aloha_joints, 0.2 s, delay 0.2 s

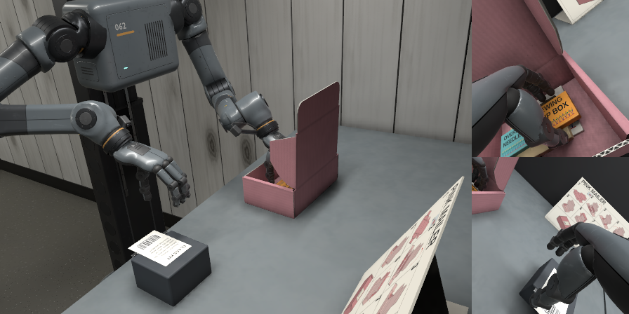R joints -16 68 -8 133 38 -45 29, 483 -290 157, 15 5 -99, 94 30 15, 78, tips 17 -1 124, 28 94 125, 6 94 125, -17 94 121. L joints 14 12 -38 97 -7 -70 49, 565 46 48, 3 -8 -100, -100 -3 -3, 63, tips 17 -7 124, 27 -86 125, 6 -86 124, -16 -86 121. Torso joints 693. Base. Camera 1158 -808 627, -60 68 -43, 77 63 -8
[0.241, 0.209, -0.669, 1.693, -0.126, -1.213, 0.863, 0.66, 0.017, -0.007, 0.124, 0.027, -0.086, 0.125, 0.006, -0.086, 0.124, -0.016, -0.086, 0.121, -0.279, 1.190, -0.147, 2.322, 0.672, -0.781, 0.499, 0.81, 0.017, -0.001, 0.124, 0.028, 0.094, 0.125, 0.006, 0.094, 0.125, -0.017, 0.094, 0.121, 0.693, 0.000, 0.000, 0.000]

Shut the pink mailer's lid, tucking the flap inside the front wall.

[0.232, 0.210, -0.668, 1.825, -0.180, -1.301, 0.859, 0.67, 0.017, -0.006, 0.124, 0.027, -0.086, 0.125, 0.006, -0.086, 0.124, -0.016, -0.086, 0.121, -0.280, 1.190, -0.147, 2.322, 0.672, -0.781, 0.499, 0.82, 0.017, -0.001, 0.124, 0.028, 0.094, 0.125, 0.006, 0.094, 0.125, -0.017, 0.094, 0.121, 0.693, 0.000, 0.000, 0.000]
